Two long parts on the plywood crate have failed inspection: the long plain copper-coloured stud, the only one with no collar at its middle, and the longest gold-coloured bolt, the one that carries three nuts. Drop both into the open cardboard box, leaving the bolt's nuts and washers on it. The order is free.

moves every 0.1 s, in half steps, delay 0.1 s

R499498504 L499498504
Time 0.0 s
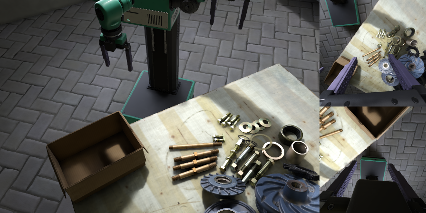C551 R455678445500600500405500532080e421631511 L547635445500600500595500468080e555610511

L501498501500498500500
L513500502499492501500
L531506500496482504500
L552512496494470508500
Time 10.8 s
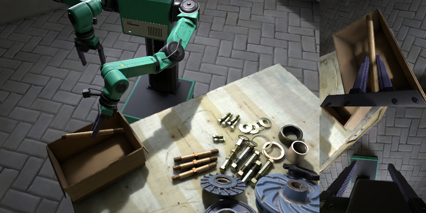C551 R426694465500600500405500532080e391645530 L427720399452581467476524594017e504688475

L501540510501500499500
L500568511504500499500
L498582510506502500500
L500580508
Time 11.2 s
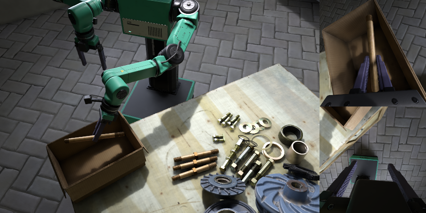C551 R426694465500600500405500532080e391645530 L427731401453583469476522595017e504692475

L501568510503500500500
L503550509
L503532506500500500515
L501514504
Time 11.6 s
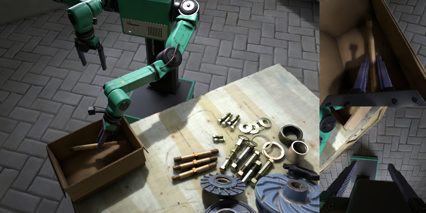C551 R426694465500600500405500532080e391645530 L427745402453583471476520595017e502697478

L501500504500500500500
hold
hold
hold
L504476501
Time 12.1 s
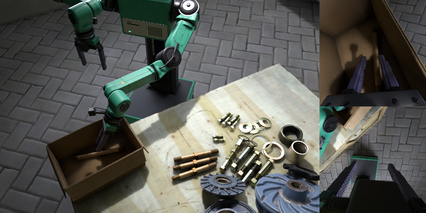C551 R426694465500600500405500532080e391645530 L427746402453583471477520595032e501697478

L507446502500498500500
L514418503501496499500e517476486
L525404503501494499500e526472481
L542402503504492499500e533474482
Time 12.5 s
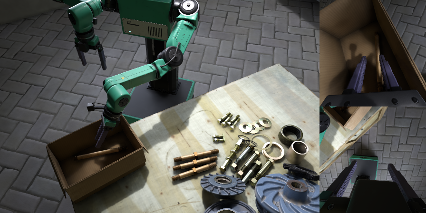C551 R426694465500600500405500532080e391645530 L428736402454583470475520595032e504695476

L561410505504490499500e541482482
L579424507503490497500e557492484
L595442508504488496500
L605462510506486494500
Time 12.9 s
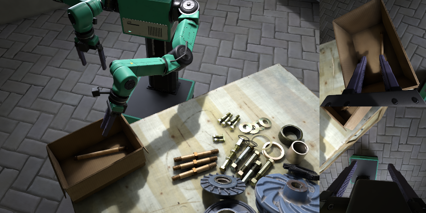C551 R426694465500600500405500532080e391645530 L440717402457584468469519593032e514692472

L612474511506486494500
L614486511506486494500
L614494514506484492500
L614502517506484492500
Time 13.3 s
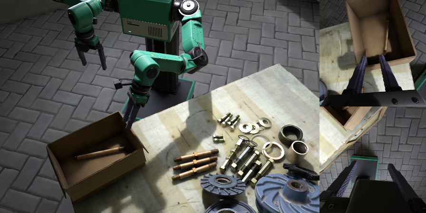C551 R426694465500600500405500532080e391645530 L463711404463587467460517590032e529695472

L614508517506486492500
L614512517506486492500e555522522
L614516517507486493496e552522525
L613520518507486493500
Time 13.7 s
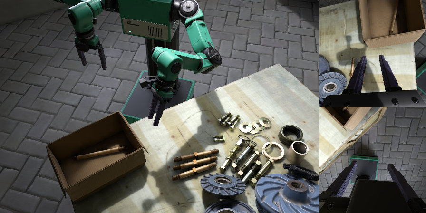C551 R426694465500600500405500532080e391645530 L484712407471589466452517586032e544699476

L611524520507486490480
L611526520507486490500
L610528521506486492500
L609530523506486492500
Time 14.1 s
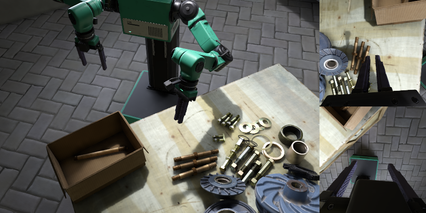C551 R426694465500600500405500532080e391645530 L511717411480592467443516581012e557702483

L607532524507486490500
L607532524507486490500
L604534524506486492500e552482550
L603538525506486492500
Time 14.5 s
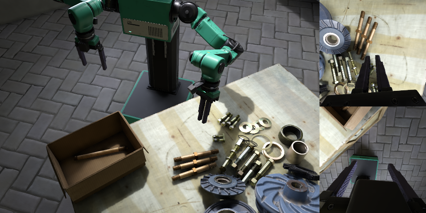C551 R426694465500600500405500532080e391645530 L535724415489595470436516575012e570701494

L601542527506486492500
L599546527507486490500
L599548527507488490500
L594554525507488493500
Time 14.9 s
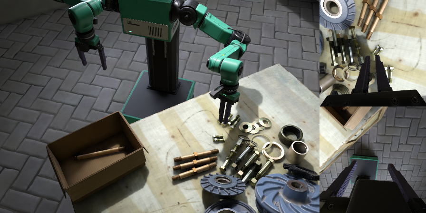C551 R426694465500600500405500532080e391645530 L557733420497596473429517569012e578699505

L583558522507488493500
L559554515504492493500
L534542509503496494500
L513524504
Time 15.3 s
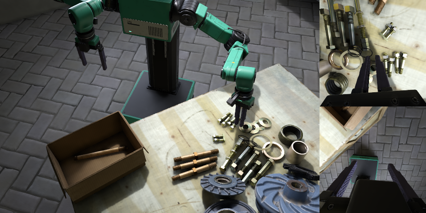C551 R426694465500600500405500532080e391645530 L573744424502597477425517564012e579703510

L503508503
hold
hold
hold
hold
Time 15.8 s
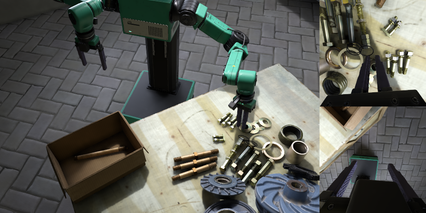C551 R426694465500600500405500532080e391645530 L576748424505597478425518564012e578704511

L496496501
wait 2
L499498501
hold
L499500501
L497518497500498500500
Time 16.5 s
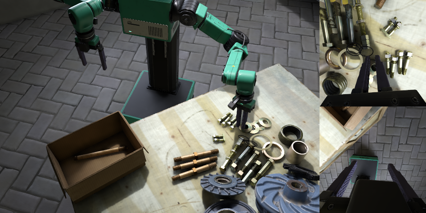C551 R426694465500600500405500532080e391645530 L576748424504597478425518564012e578704510

L497540494500496500500
L500548492
L500546492
L500532494
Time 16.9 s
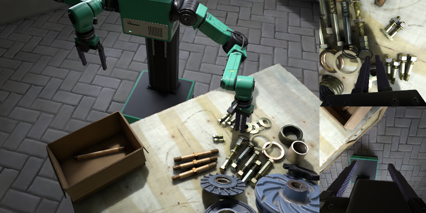C551 R426694465500600500405500532080e391645530 L576756423505598479424517562012e577706510

L500520497
L500508500
hold
hold
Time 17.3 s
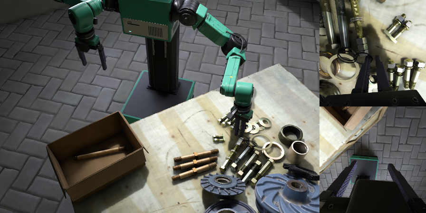C551 R426694465500600500405500532080e391645530 L576761421505598479424517563012e576707509

L499498501500500500488
hold
hold
hold
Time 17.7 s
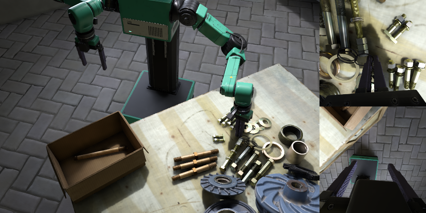C551 R426694465500600500405500532080e391645530 L576761421505598479424517563004e576707509

L501496501
L507486502
L513474502
L520474495e507480493
L527480488
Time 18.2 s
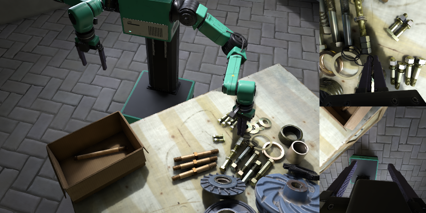C551 R426694465500600500405500532080e391645530 L578758421505598478424517562004e576706509

L530488482
L526496481499500501500
L516504485
L507510490500500500510
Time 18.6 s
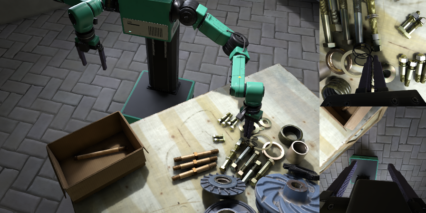C551 R426694465500600500405500532080e391645530 L584757417504598479424517563004e576703505

L503508494500500500508
hold
L499496501499500499500
hold
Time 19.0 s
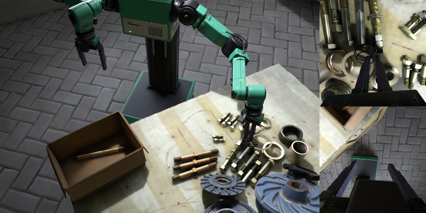C551 R426694465500600500405500532080e391645530 L584759416504598479424516563012e575703503

L493480501
L480462497497498503514
L456462481496496507500
L435474462494494511500
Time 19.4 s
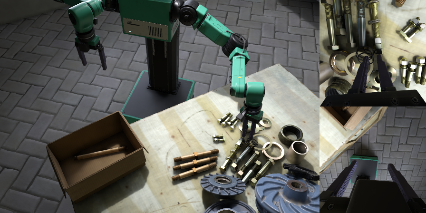C551 R426694465500600500405500532080e391645530 L582754414503597477423517562026e575702503

L437490458494494508500
L450500465496496507500
L472502483496498504500
hold
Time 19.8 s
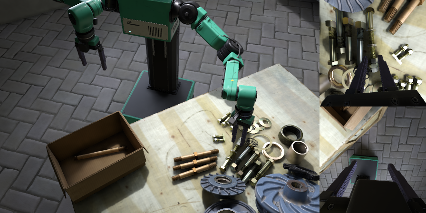C551 R426694465500600500405500532080e391645530 L570752406498597474420514558026e569704496

hold
hold
hold
hold
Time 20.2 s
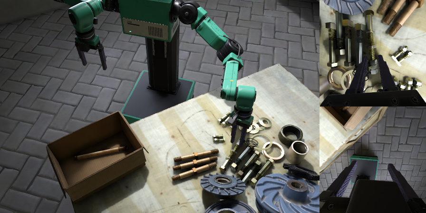C551 R426694465500600500405500532080e391645530 L569752406498596473420514558026e569705496

hold
L501498501
hold
L500498503
hold
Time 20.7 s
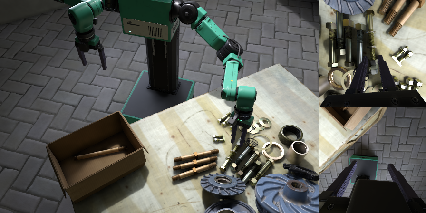C551 R426694465500600500405500532080e391645530 L570752406498596473420514558026e569705496

hold
L499510499500502500500
L499522496
L497526494500502500500
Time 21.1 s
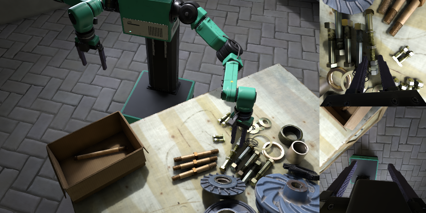C551 R426694465500600500405500532080e391645530 L570754406497596474420514559026e569705496

L497524494
L499520496
L497518497
L499510499
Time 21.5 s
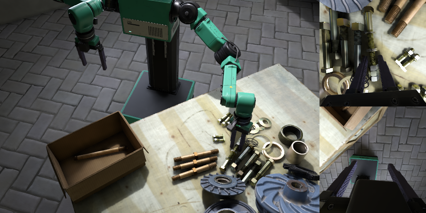C551 R426694465500600500405500532080e391645530 L569760404497596474421514559026e567707494

hold
hold
L500496503500500500474
hold
hold
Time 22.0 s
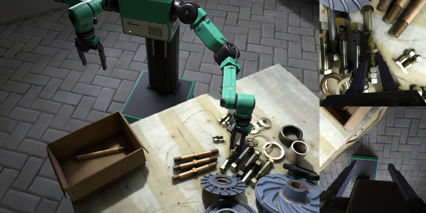C551 R426694465500600500405500532080e391645530 L569761404497596474421514559026e566707494

hold
hold
hold
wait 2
L494478506499496499500
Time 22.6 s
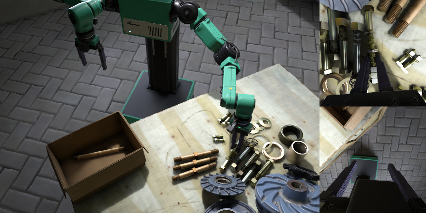C551 R426694465500600500405500532080e391645530 L569761404497596474421514559015e566707494

L487454510
L480424511497502497500
L470402512494510497500e518476502
L456396509493518496500e514474497
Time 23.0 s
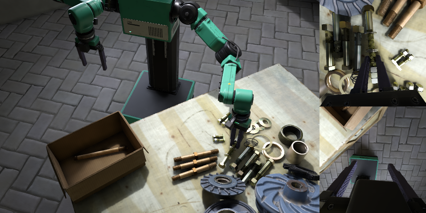C551 R426694465500600500405500532080e391645530 L567753405499596473420515559015e568706495

L442404506492524494500e504480490
L428416503492526494500e495488486
L417426500492528494500e486492480
L408438497490528493500
